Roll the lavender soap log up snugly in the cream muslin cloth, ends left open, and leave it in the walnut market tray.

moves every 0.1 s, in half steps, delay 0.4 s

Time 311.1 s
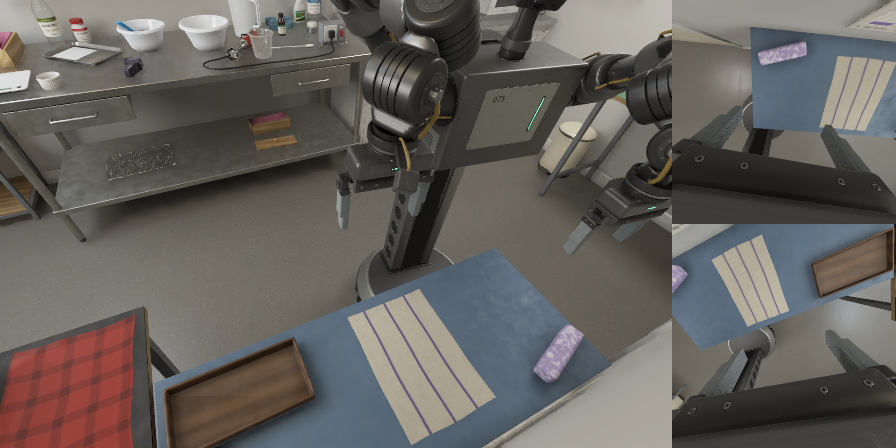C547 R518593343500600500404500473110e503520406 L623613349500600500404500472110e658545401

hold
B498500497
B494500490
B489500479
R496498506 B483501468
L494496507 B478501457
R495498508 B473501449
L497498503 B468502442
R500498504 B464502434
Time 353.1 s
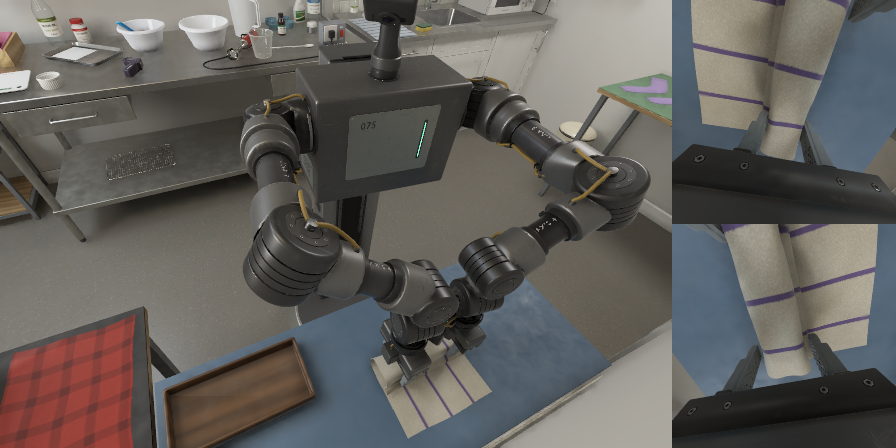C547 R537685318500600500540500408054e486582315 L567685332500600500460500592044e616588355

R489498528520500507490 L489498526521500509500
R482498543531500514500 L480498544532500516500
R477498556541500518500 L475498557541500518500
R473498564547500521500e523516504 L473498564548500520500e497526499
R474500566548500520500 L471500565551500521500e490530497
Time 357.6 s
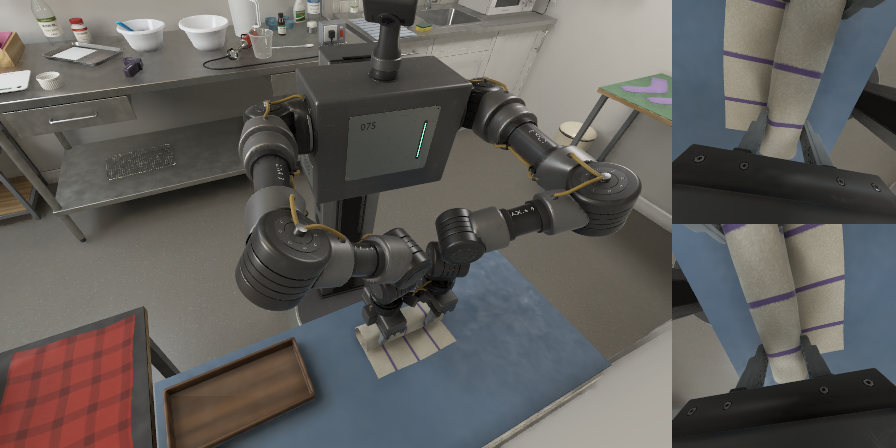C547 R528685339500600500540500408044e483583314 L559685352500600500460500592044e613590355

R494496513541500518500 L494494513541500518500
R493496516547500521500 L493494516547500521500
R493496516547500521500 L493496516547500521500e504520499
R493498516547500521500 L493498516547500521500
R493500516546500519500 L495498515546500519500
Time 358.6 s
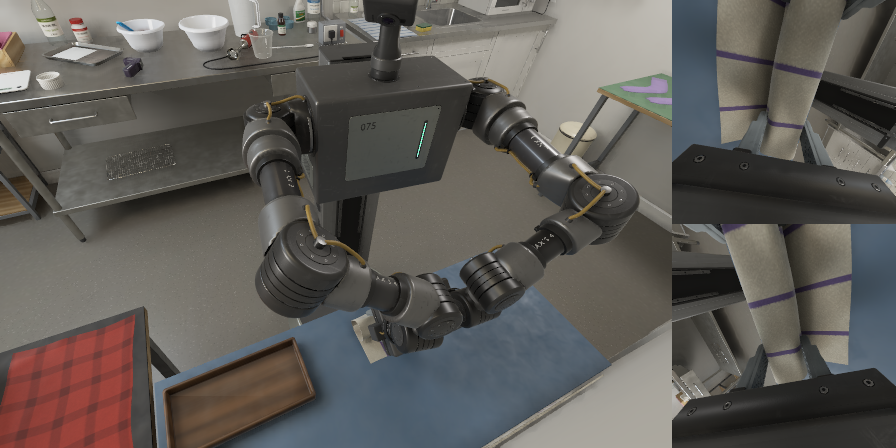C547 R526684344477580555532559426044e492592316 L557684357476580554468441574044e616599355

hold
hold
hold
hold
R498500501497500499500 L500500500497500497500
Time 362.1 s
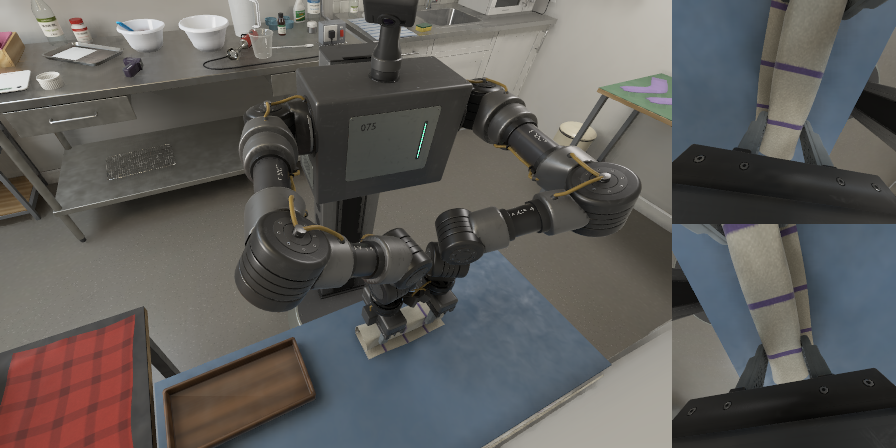C547 R528685339499600501540501408044e483584314 L559685352500600501460499592045e614590355

R492496514547500521500 L495494515547500521500
R492498514547500521500e541522506 L492496514547500521500
R493498516544500520500e551520510 L495498515546502519500
R494498513536500516500 L496498512535500514500
R495500510526500511500 L497500510526500511500
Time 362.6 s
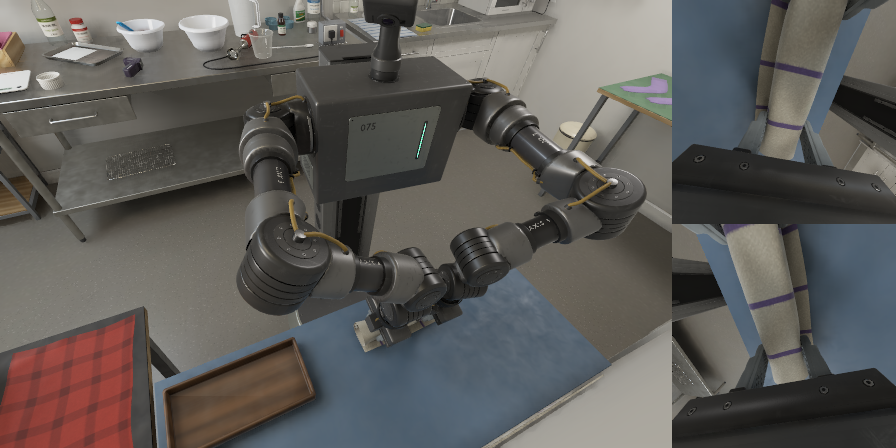C547 R527684342486593533537536415044e485588314 L557684355485593533463464585045e619596356

R498504505516500507500 L498502505515500505500
R500506500505500502515 L500506500506500500515
R500506500500498500508 L500506500500500500508
hold
hold
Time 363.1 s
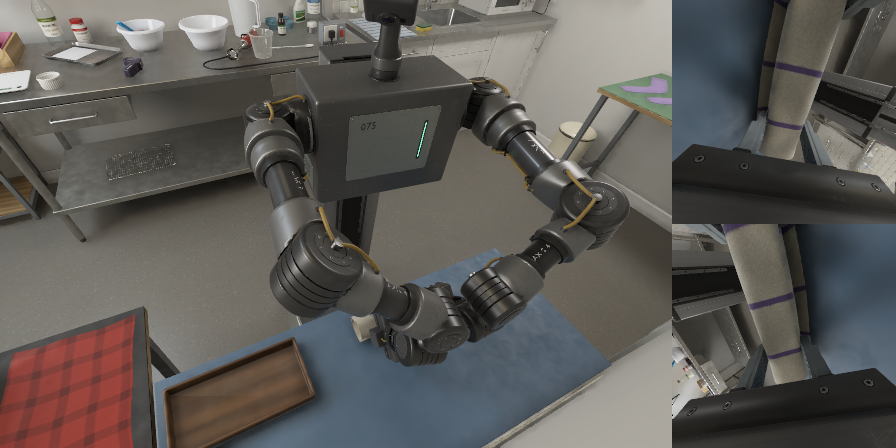C547 R526684344474575561529566431044e496592317 L556684358473575561470434569045e614601355

hold
hold
R499498498497500499500 L500500500497500497500
R500496496485500495500 L503498497486500492500
R502494495472500489500 L503494492474500489500
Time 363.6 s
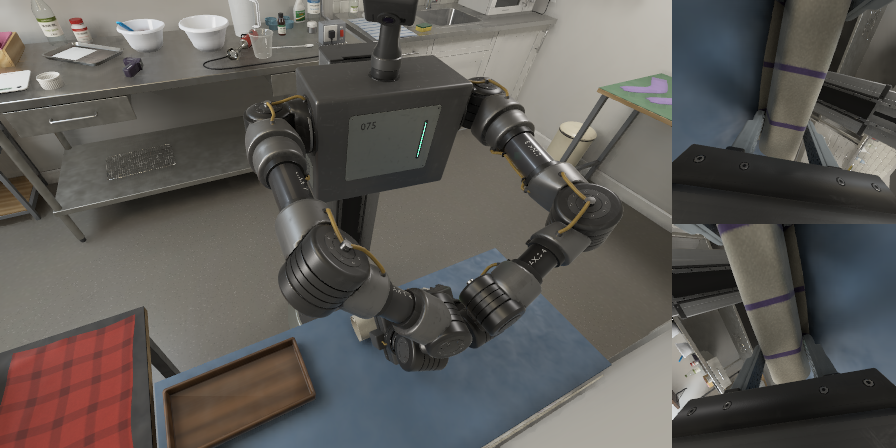C547 R526685344473574562530567432052e496593317 L556685358473574561471433568053e614602355

R505490492464502484500 L503488490465500486500
R506486489463502482500 L502486489462500485500
R508482482463500482500 L506484483462500485500e511458502
R508482477462500485519 L510484477462500485520e504454500
R511482474462500485500 L513482473461500483500
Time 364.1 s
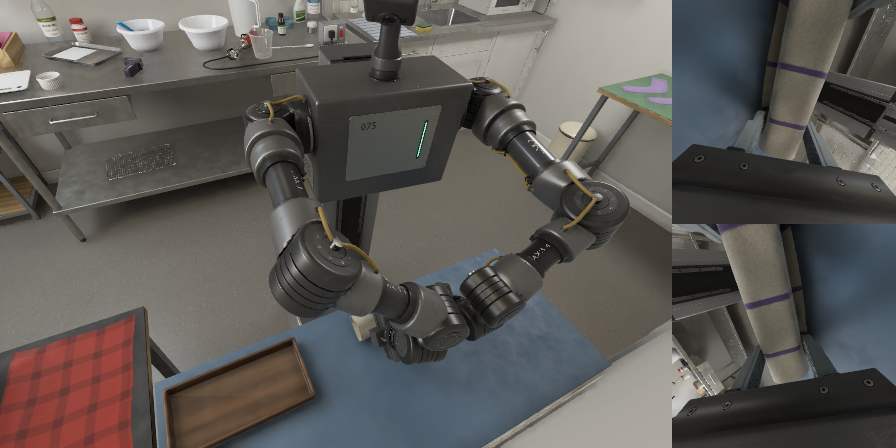C547 R526684344477583551533556424052e489589315 L557684357478583552467444576053e617598356

R516484479464500484527 L516482481464500484527
R530486499472500487500 L540474510472500487500
R547488523479500491500 L566464539479500491500
R559488535483500494500e562486517 L583458554484500493500e563442531
R559488537485500495500e565484520 L584460556485502495500e557428536
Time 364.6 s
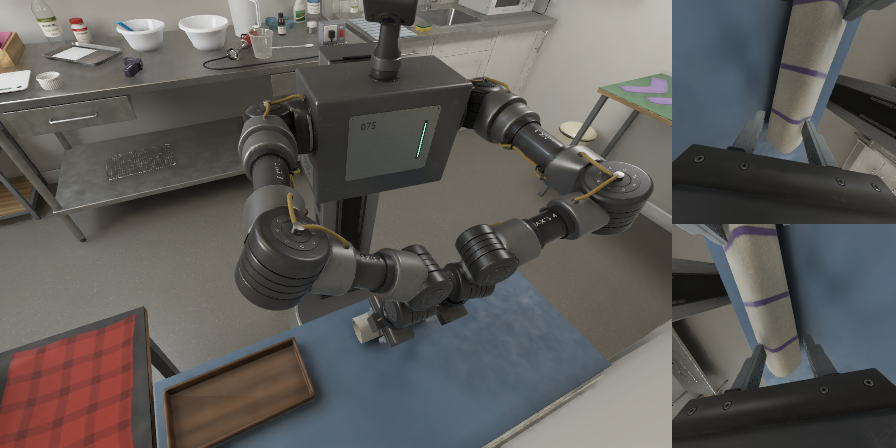C547 R529679338491598520539522410060e482581314 L559680351491598520461478589061e618588356

R543490528490500495500 L565468546490500495500e546446531
R524494519492500497500 L540478532494500496500e532468522
R509498507 L518490514
hold
hold
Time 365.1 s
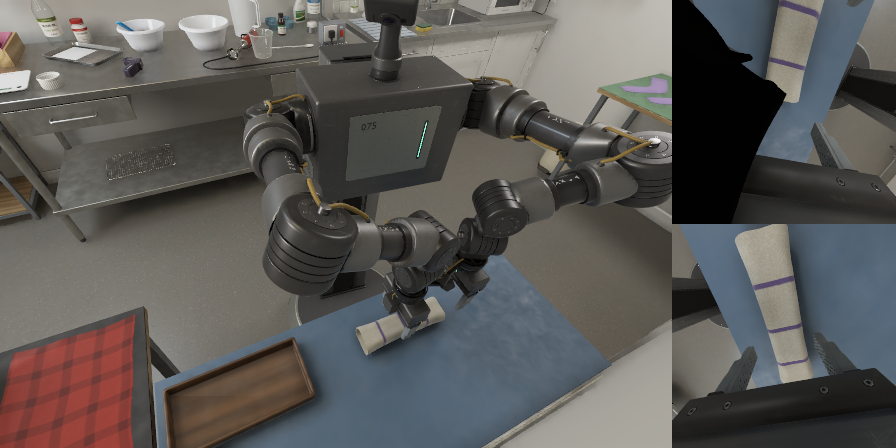C547 R541676344499600502540503408079e496577318 L577670362499600502460498592080e633574364

hold
hold
R501520497500498500500
R502540495
R501554497
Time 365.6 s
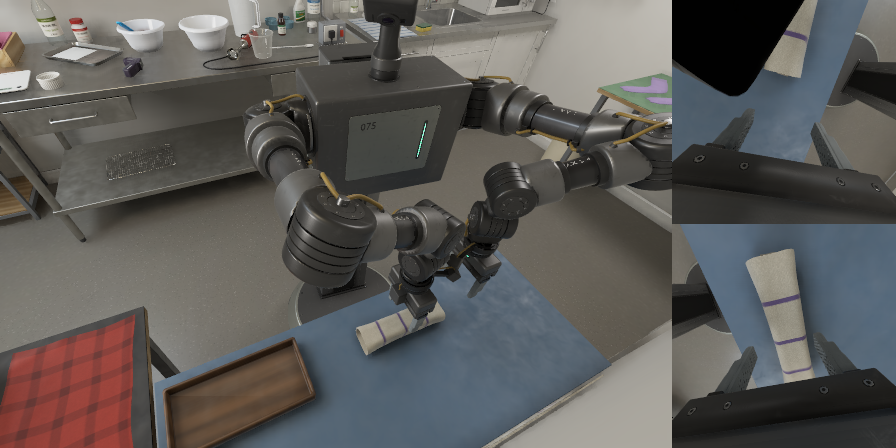C547 R543676346500600500540500408079e498577319 L580668364500600500460500592080e634572365

R500554500
R500544500
R500530500
R500516500
hold
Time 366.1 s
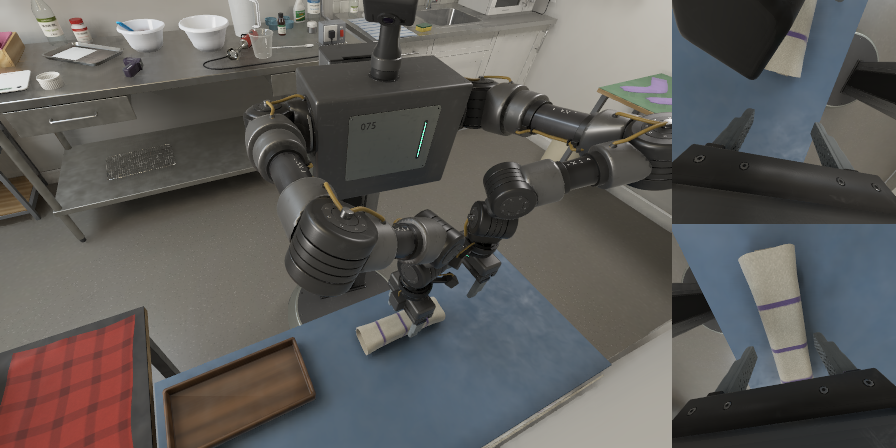C547 R544684345500600500540500408079e499585318 L580669364500600500460500592080e634572365

R500500500
R500498500500500500460
R500498500500500500460
R500500500500500500460
R500500500500500500460
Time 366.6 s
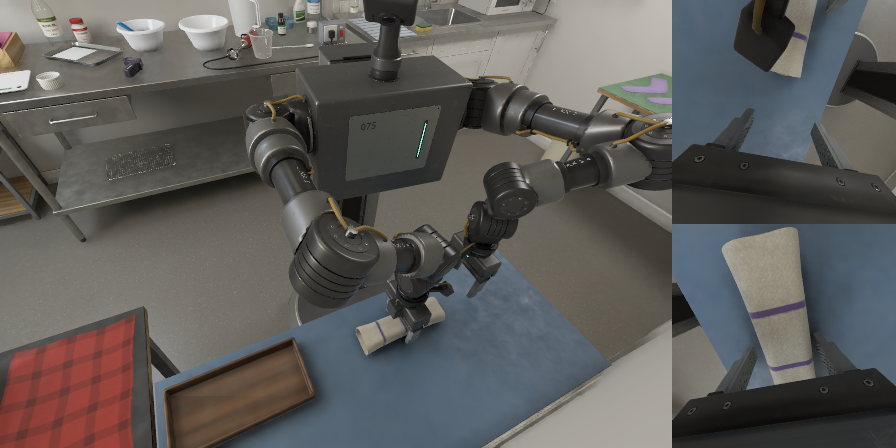C547 R544690345500600500540500409079e500589318 L580669364500600500460500592080e634572365

R498500501500500500490
R498502501500500500490
R501502502500500500490
R500500500499500498490
R500500500
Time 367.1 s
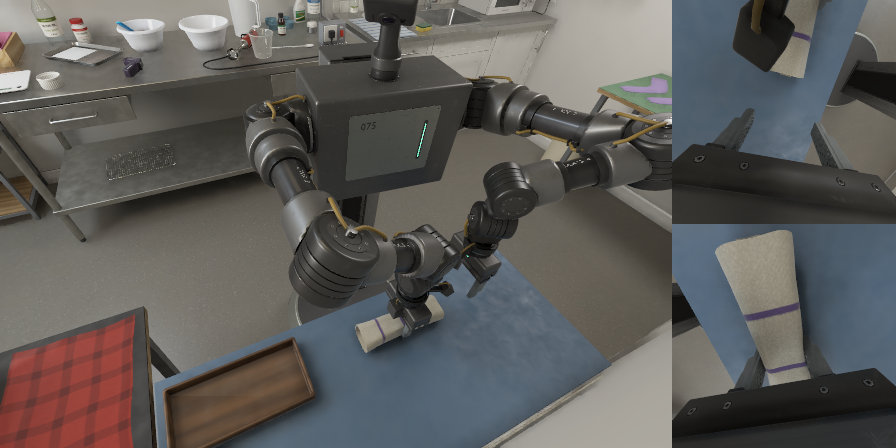C547 R544689345500600500540500409045e499589318 L580668365500600500460500592080e634572365

hold
hold
hold
hold
R501484502
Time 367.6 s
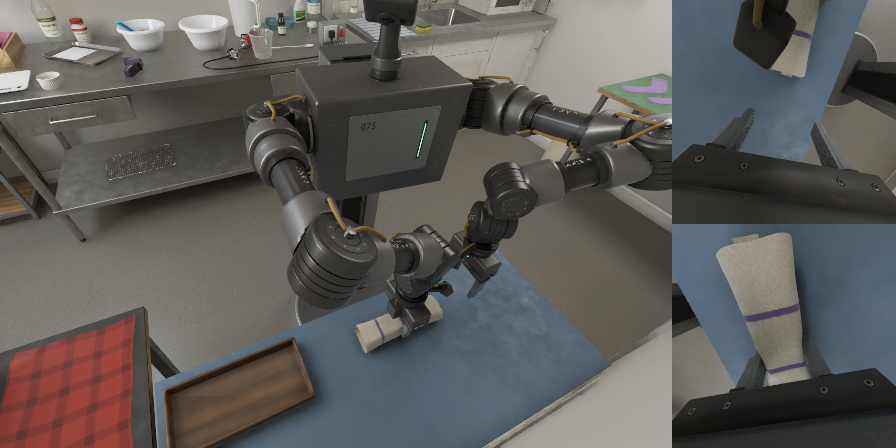C547 R543690345500600500540500409044e499589318 L580668365500600500460500592080e634572365

R500464500
R499436498e493442503
R495416498
R479418491
R458434480
R433458464
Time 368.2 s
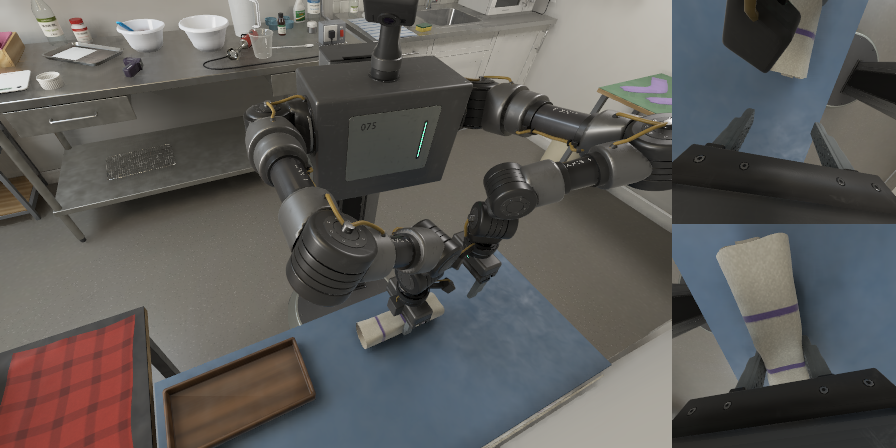C547 R544683345500600500540500409044e498583318 L580669364500600500460500592080e634572365

R410476451
R394492442e382486488
R386496439
R384498438
R385498439
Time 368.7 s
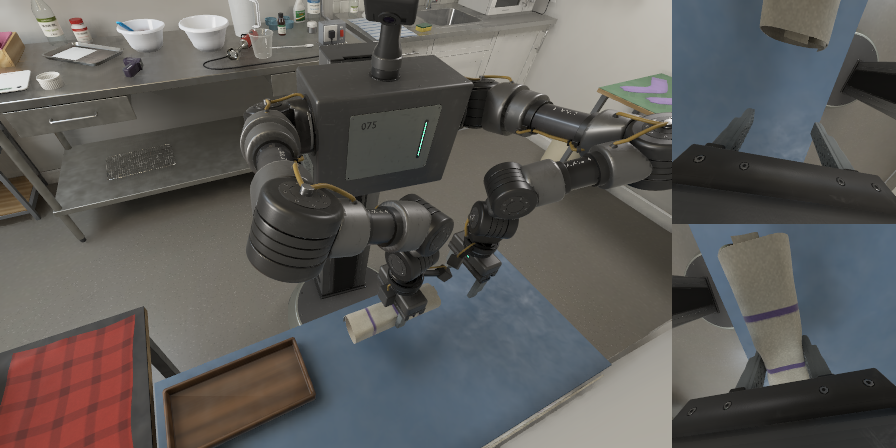C547 R531669338501600500540500409044e481571316 L580669364500600500460500592080e634572365

R385500439e377502520
R385498439e382500528
R384498438e389504534
R385498439499498503500e398504537
R385498439e408506540
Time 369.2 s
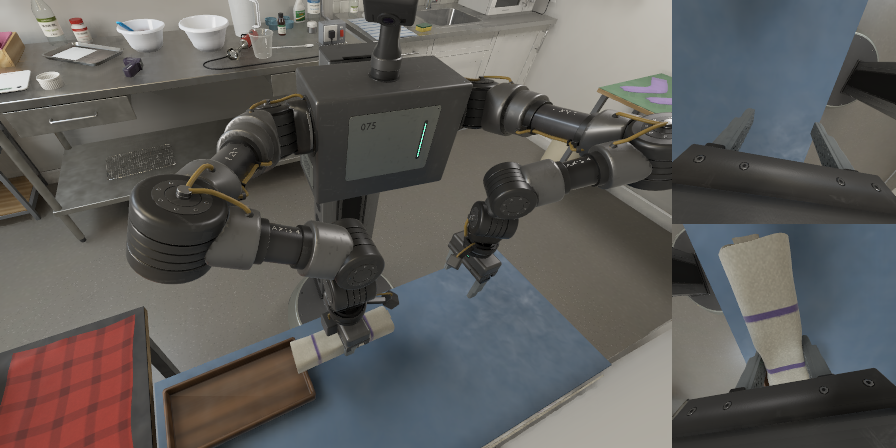C547 R501669322501600500541500409044e447571317 L580668364500600500460500592080e634572365

R386498439e417510540
R391500439e429512538
R398504447e444512532
R433518466
R470528484
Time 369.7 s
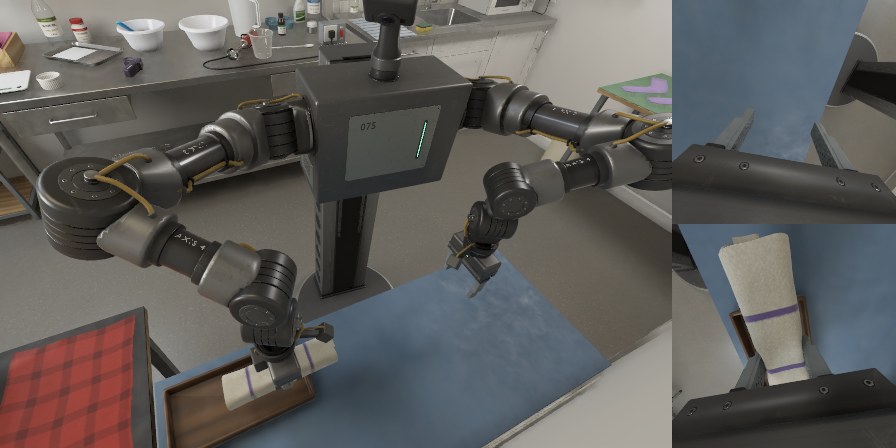C547 R471669306500600500541500409044e421573327 L580669364500600500460500592080e634572365

R494522496
R502508499
hold
hold
hold
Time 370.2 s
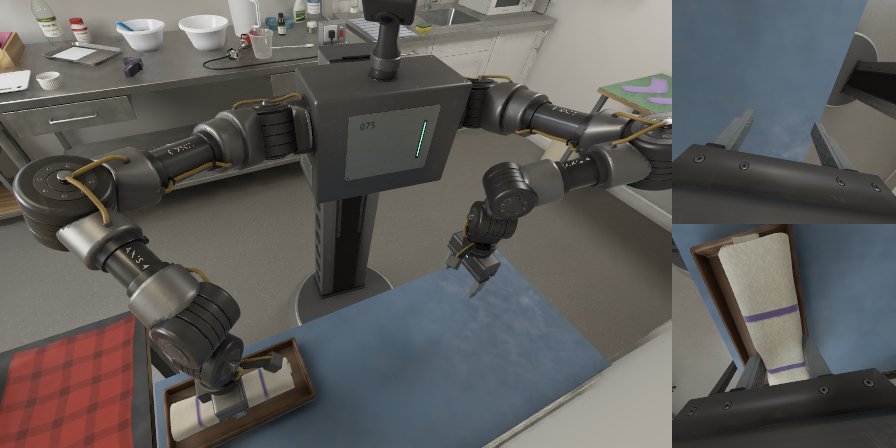C547 R456674298500600500541500409044e413577330 L580669364500600500460500592080e634572365

hold
hold
R503496501
hold
hold
hold
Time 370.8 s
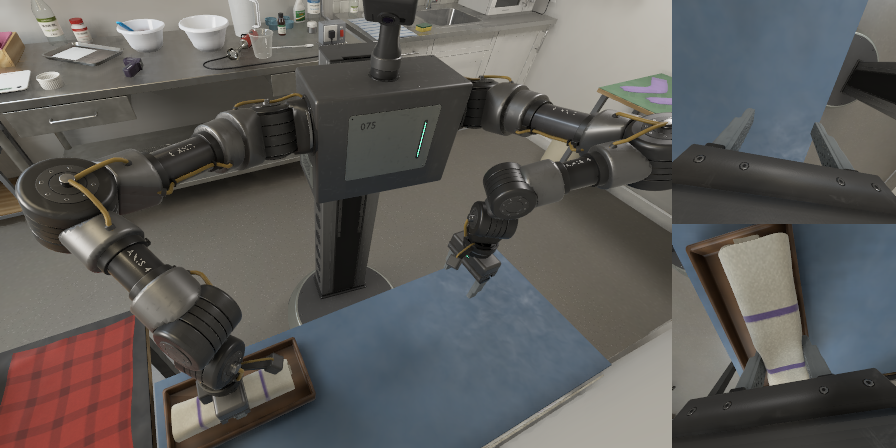C547 R456674298500600500541500409044e413577330 L580669364500600500460500592080e634572365

R500506500
R500516500
R500532500500502500500
R499542503e495536498
R494542513e486544503
R489532521
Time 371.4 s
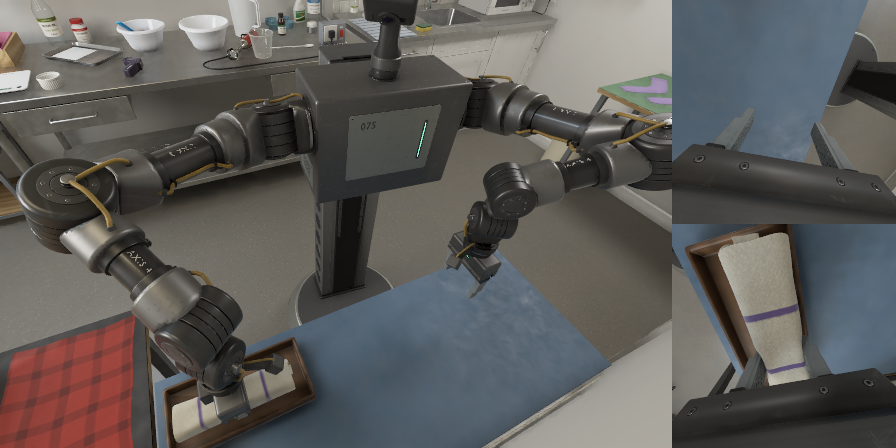C547 R456675298500600500541500409044e413578330 L580668364500600500460500592080e634572365

R487520528
R487514533
R489510528
R492512523
R495510515
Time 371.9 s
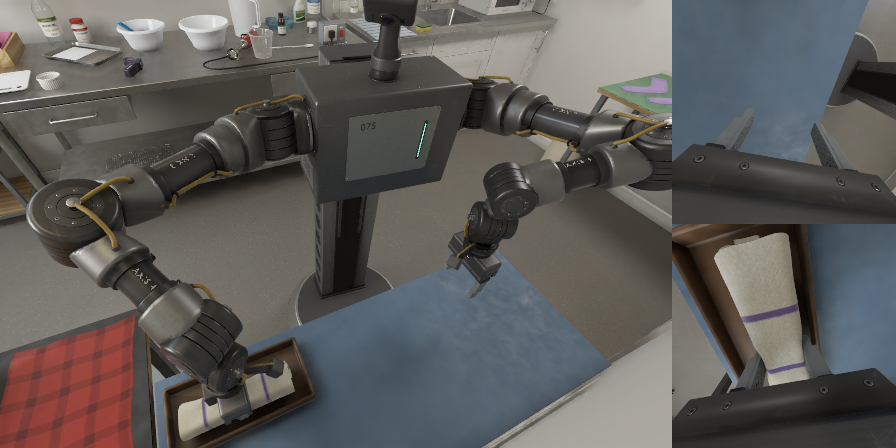C547 R454685301500600500541500409044e410586331 L580668364500600500460500592080e634572365

R497508508500500500518
R499504503
hold
hold
hold
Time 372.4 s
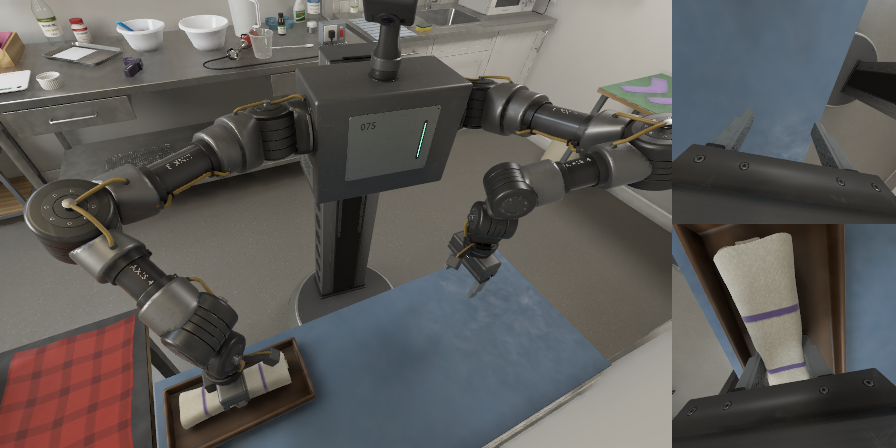C547 R452688306500600500541500409044e407588333 L580669364500600500460500592080e634572365

hold
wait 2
R500484500
R500466500
R500442500
R503422501
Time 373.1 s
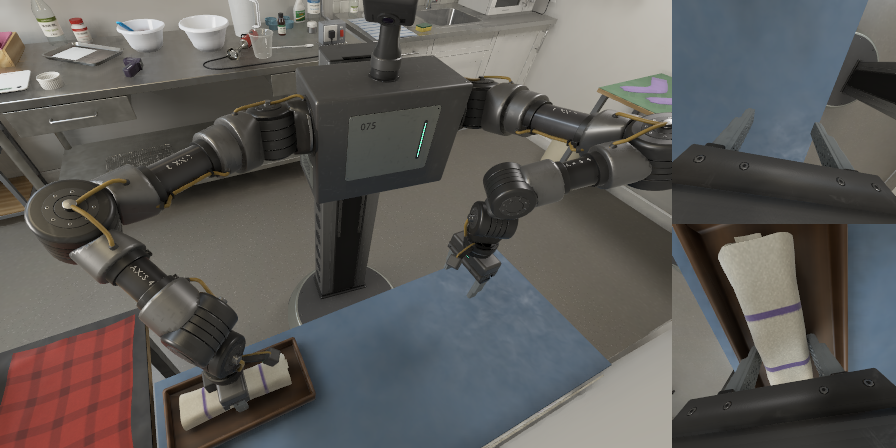C547 R452688306500600500541500409062e407588333 L580669364500600500460500592080e634572365

R510414505
R521416511500500500540e504454505
R544424520500500500540e519450495
R561434526502500499540e537446484
R557452525503500501534e538450483
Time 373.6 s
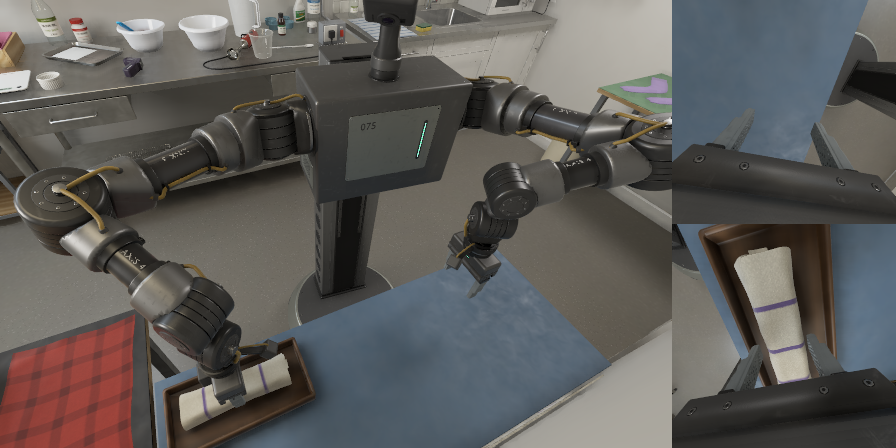C547 R453675306500600500541500409062e405581336 L580669364500600500460500592080e634572365

R543466518e534460487
R523484510e519482493
L498498501
hold
hold
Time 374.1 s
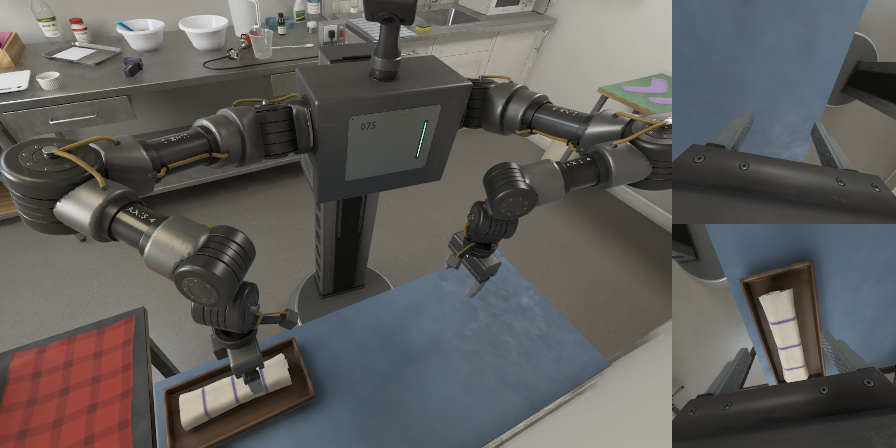C547 R464658312500600500540500409110e412569333 L580669365500600500460500592080e634572365

R500500500
hold
hold
hold
hold
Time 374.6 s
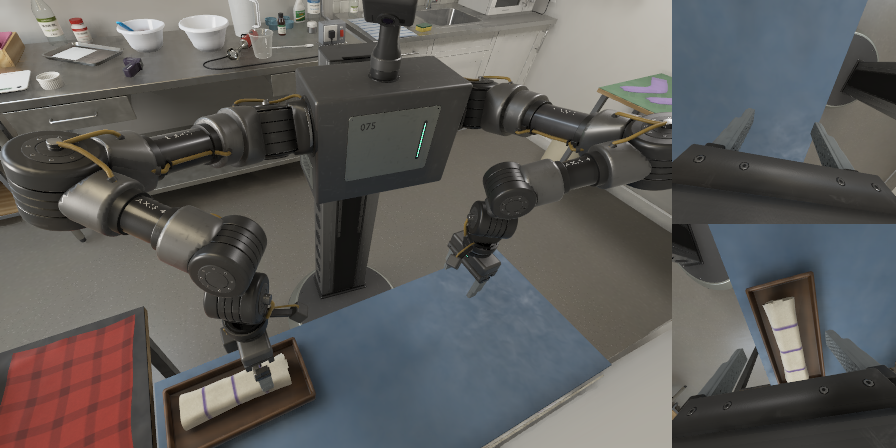C547 R466657312500600500540500409110e413568333 L580668365500600500460500592080e634572365

hold
hold
hold
hold
hold
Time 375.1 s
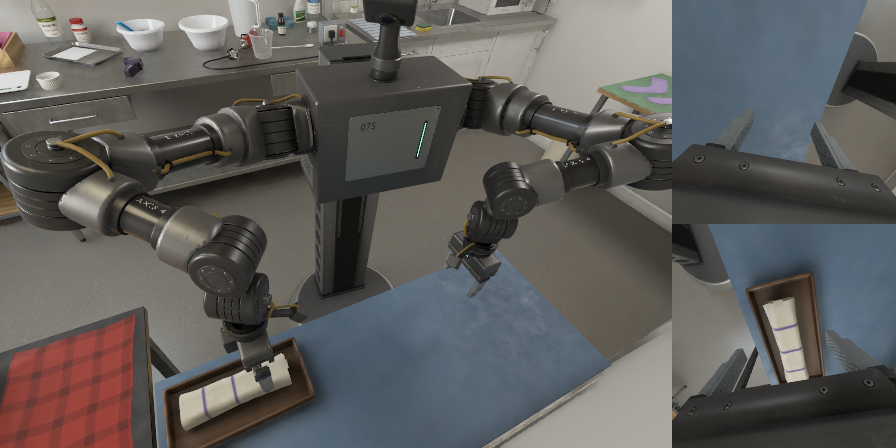C547 R466657312500600500540500409110e413568333 L580668365500600500460500592080e634572365

hold
hold
hold
hold
hold
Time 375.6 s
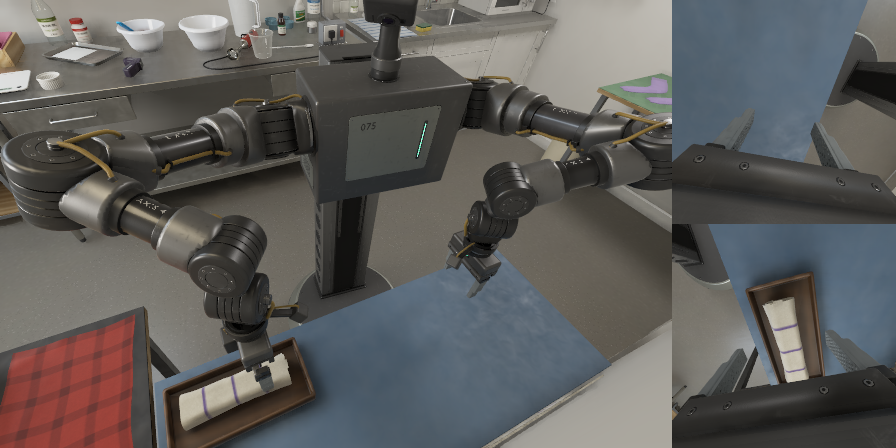C547 R466657312500600500540500409110e413568333 L580668365500600500460500592080e634572365

done
